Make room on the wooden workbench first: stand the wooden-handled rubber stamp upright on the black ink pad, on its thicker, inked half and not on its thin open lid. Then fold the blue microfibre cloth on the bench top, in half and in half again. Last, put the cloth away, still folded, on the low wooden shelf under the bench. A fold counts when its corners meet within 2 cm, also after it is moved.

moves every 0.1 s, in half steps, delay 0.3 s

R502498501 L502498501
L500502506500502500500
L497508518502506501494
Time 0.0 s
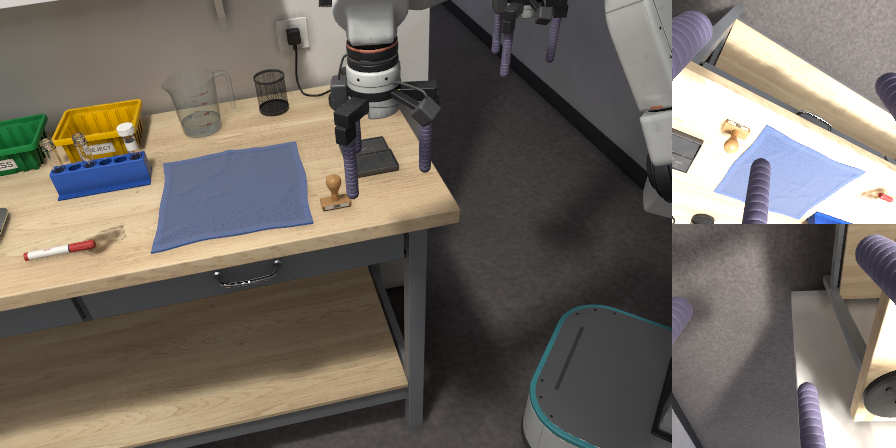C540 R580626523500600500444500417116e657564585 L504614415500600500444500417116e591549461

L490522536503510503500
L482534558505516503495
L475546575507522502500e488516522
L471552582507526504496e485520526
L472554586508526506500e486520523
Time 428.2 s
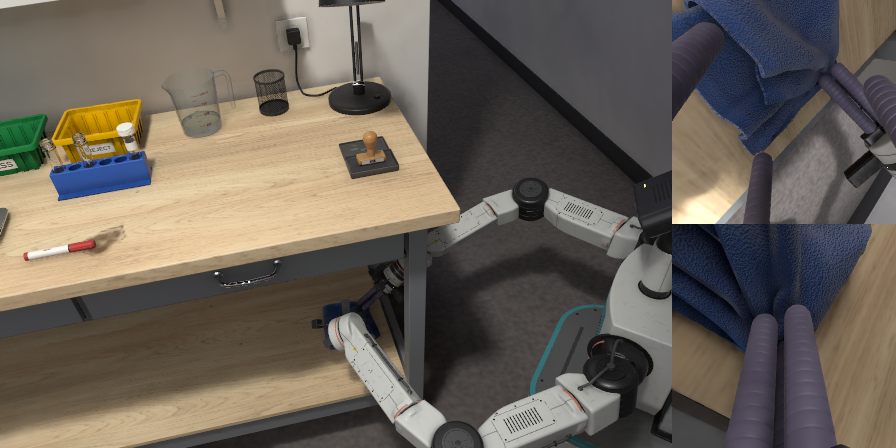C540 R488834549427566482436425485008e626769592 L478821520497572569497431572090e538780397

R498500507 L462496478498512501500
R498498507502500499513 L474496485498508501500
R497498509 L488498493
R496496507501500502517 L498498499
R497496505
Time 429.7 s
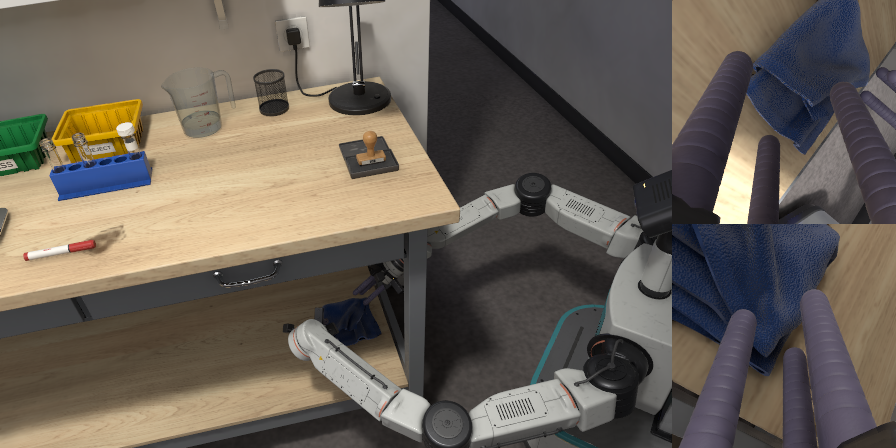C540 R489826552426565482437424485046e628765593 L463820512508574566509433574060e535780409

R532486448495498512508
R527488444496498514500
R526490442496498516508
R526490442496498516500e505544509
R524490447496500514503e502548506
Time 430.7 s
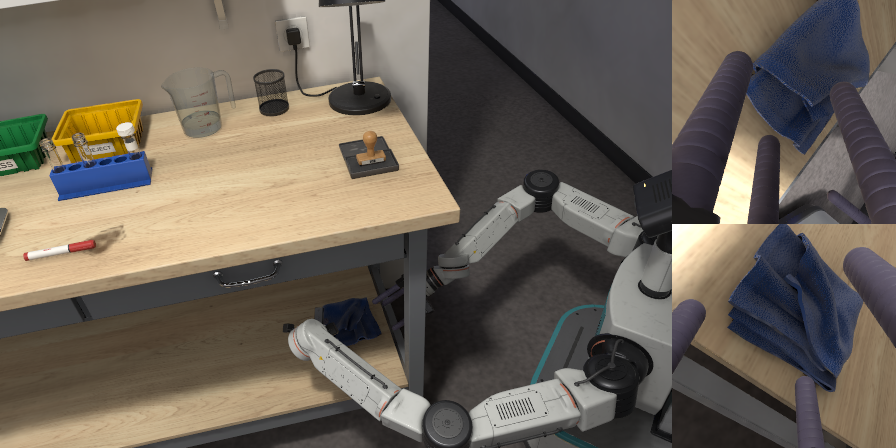C540 R506818527415549479453413488100e636770601 L463820512508574566509433574060e535780409

hold
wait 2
R501498502
R501500502
hold
R500498500
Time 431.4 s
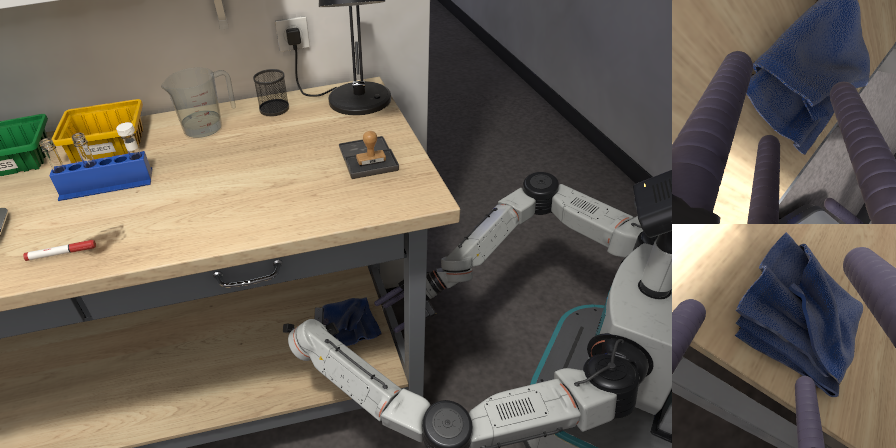C540 R507818525414547478455412488100e636771601 L463820512508574566509433574060e535780409

hold
hold
L506500506504502501500
L512502513509504501497
L523508522515506502500
L533508532522510504500
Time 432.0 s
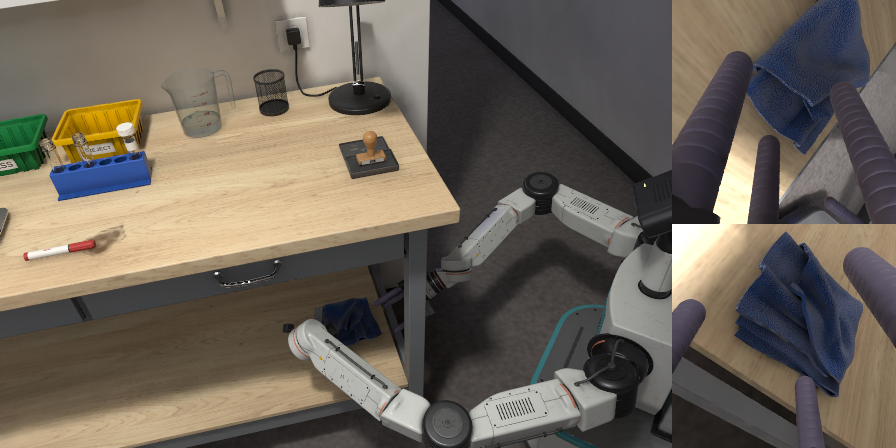C540 R507818526414547478455412488100e636772601 L463820512508574566509433574060e535780409

L536512537526512504500e507542489
L536512535526510503497e508548493
L529518527520508502500e509540495
L518522518513506502500
L511524509
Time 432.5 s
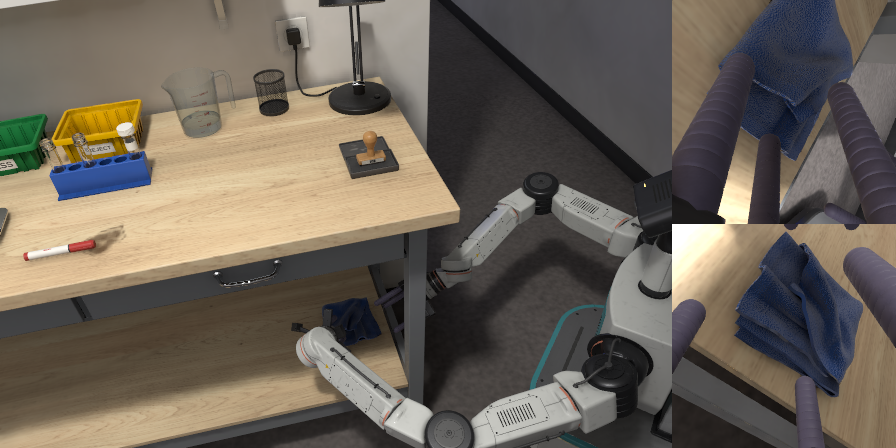C540 R507818526414547478455412488100e636772601 L470823519511563577516423561057e537786405

L505524503504500499500
L502520499
L500518500
L501512502
L500510500498500501508
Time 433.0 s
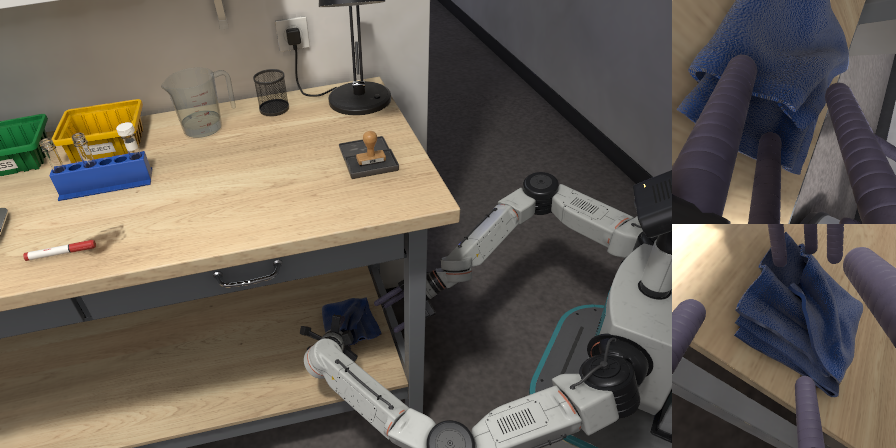C540 R507818526414547478455412488100e636772601 L474829523514554583519416552054e538793404

L498506501
L497504503499498498515
L495502504499498496500
L497502503497498497508
L495502504496498495500
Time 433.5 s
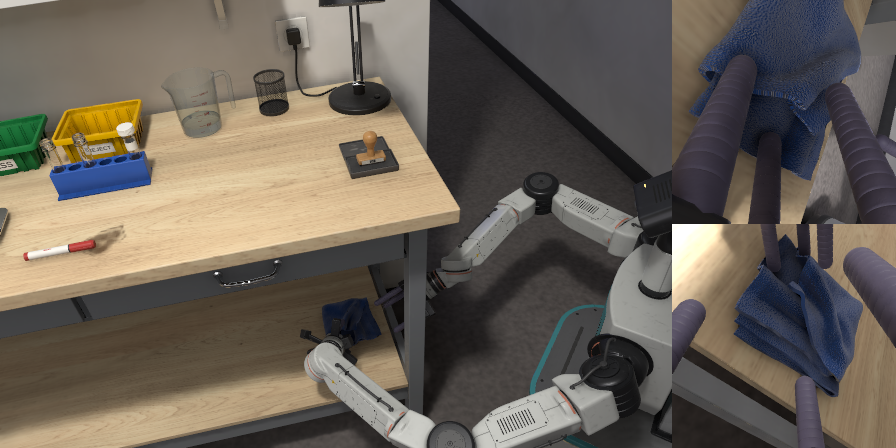C540 R507818526414547478455412488100e636772601 L474832523514554583519416551055e538794405

L495504504498498494506
L495502504498498494500
L497504503496500495504
L495502504497500497500
L497502503499500498500
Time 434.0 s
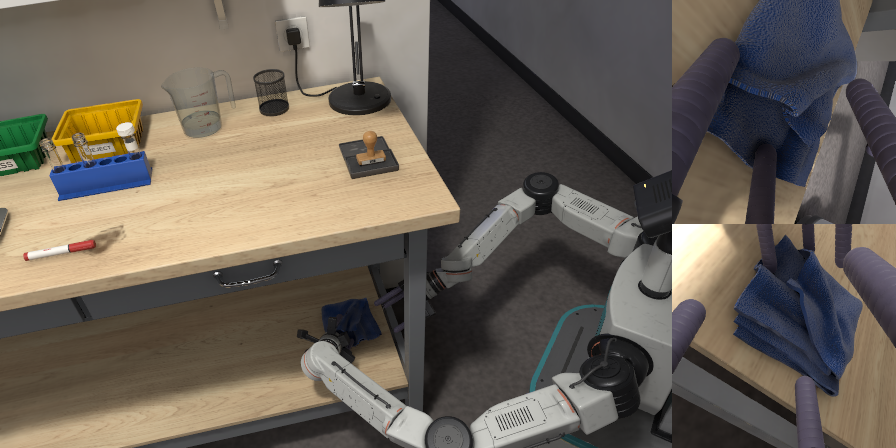C540 R507818526414547478455412488100e636772601 L472831524515554583514416552081e537794408

hold
hold
L502496499502498512500
L504492499503498524497
L505490496505498530500
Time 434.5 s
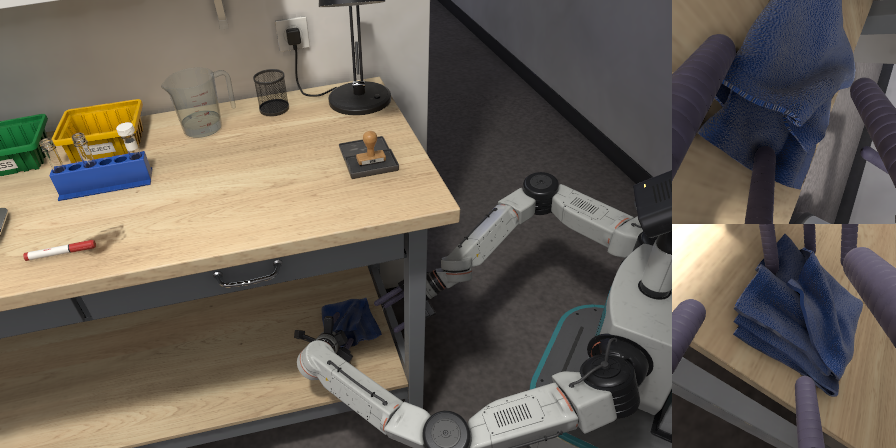C540 R507818526414547478455412488100e636772601 L471832524517554582510416553085e537793411

L508492498505498530491
L510496497504498526500
L510496497504498520490
L509502495503500510500
L509504495500502500500
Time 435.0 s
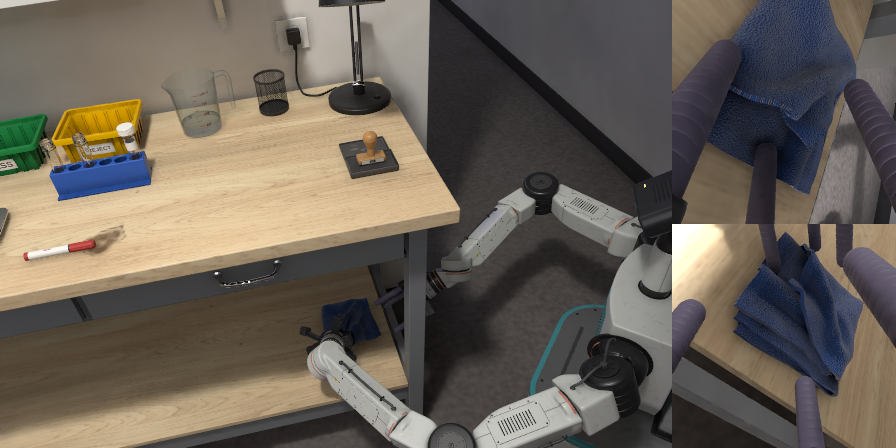C540 R507818526414547478455412488100e636772601 L472830524505554584526418551076e539794402

L506506498496504487500e499510517
L500508500495502476500
L496510501494498473500
L496510501494498475503
L498508501496498480500
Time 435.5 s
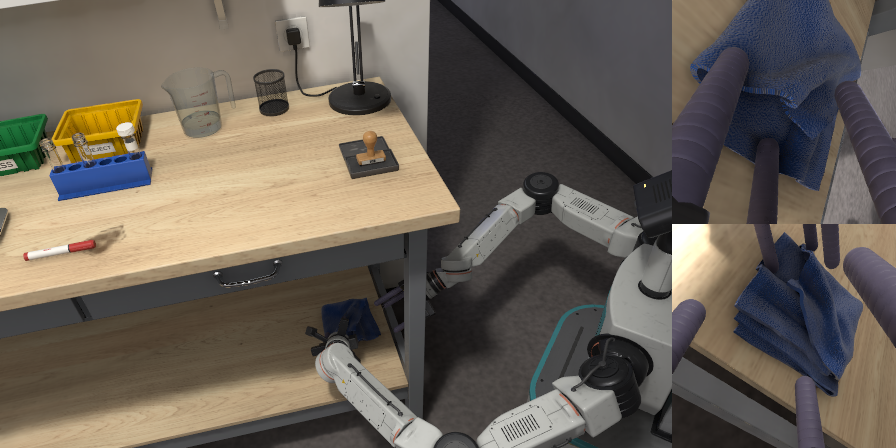C540 R507818526414547478455412488100e636772601 L473831523503553585530418550066e540794399

L498506501495496485500
L498506501497498489500
L500506500498500492500
hold
hold
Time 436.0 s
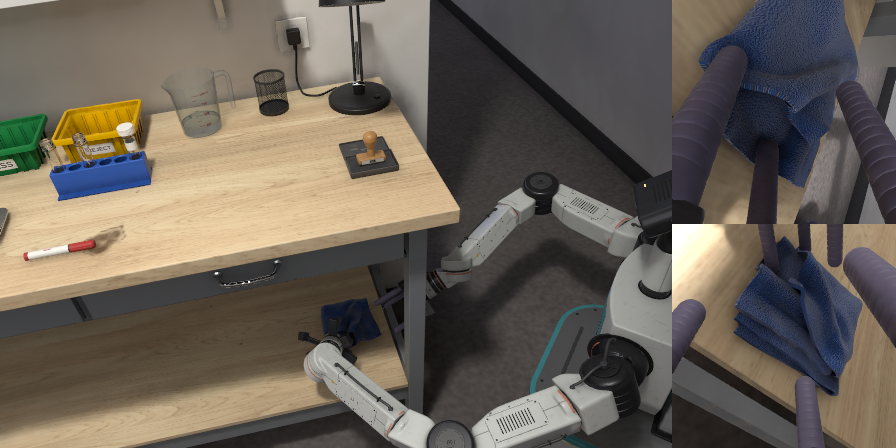C540 R507818526414547478455412488100e636772601 L472832523513554583511416553068e538794406

L502506499499500504500
L502508499500498508506
L502506501
L501504502498498501510
L501504502498498499500
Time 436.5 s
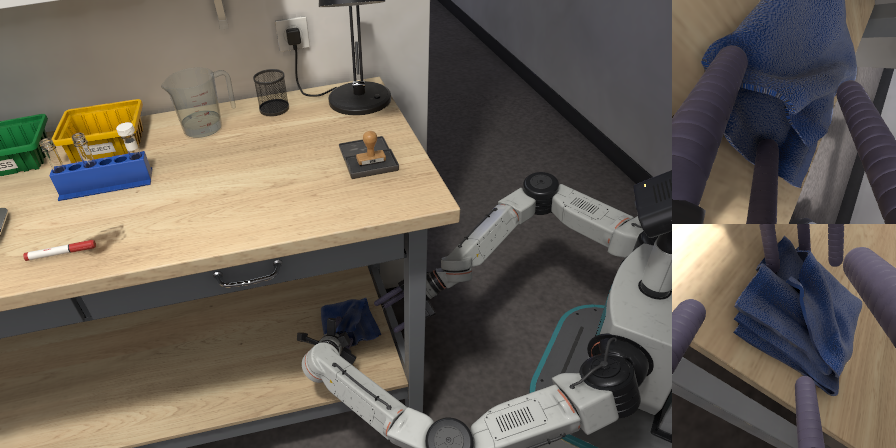C540 R507818526414547478455412488100e636772601 L472832523513554583510416553068e538794406

L502506501498498501500
L502506501498498501500
hold
hold
L502496501
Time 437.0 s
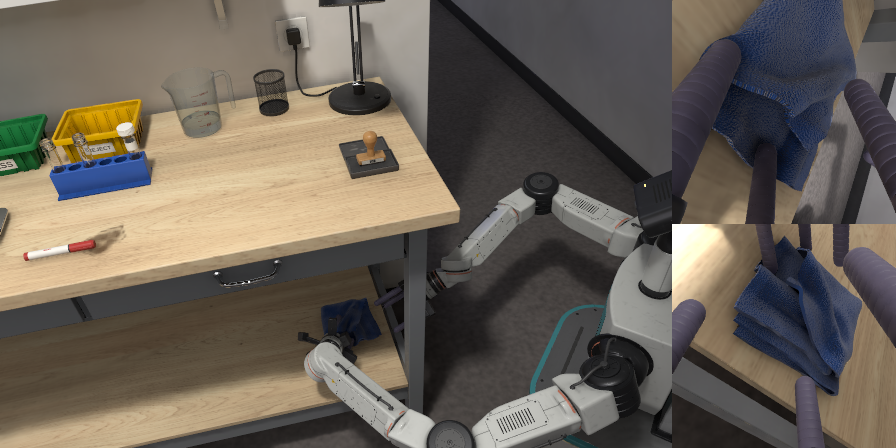C540 R507818526414547478455412488100e636772601 L472832523510554583510416553077e538794405

L502486501499500502495
L502484499498504501500
L499484498496512501484
L496492495492520500500
L496498493490526501486
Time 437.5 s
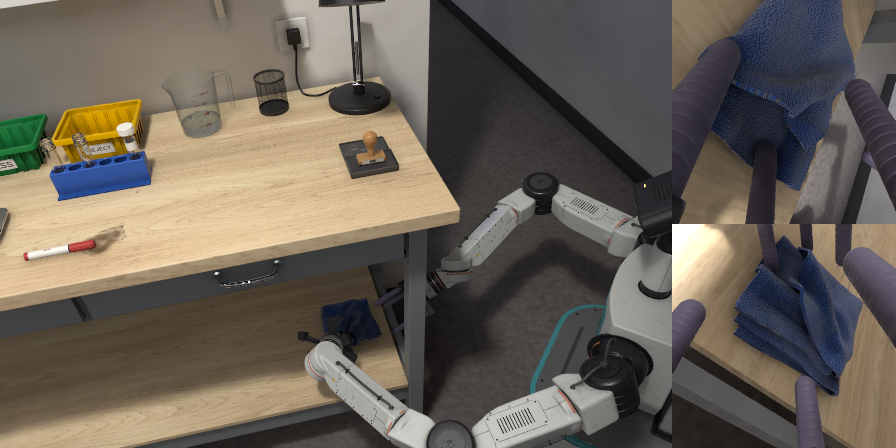C540 R507818526414547478455412488100e636772601 L472831523510555583510416554074e538793404

L495502491488530502500
L497502490488530502494
L498502492490524501500
L498508494494514500500
L499512498496506501500
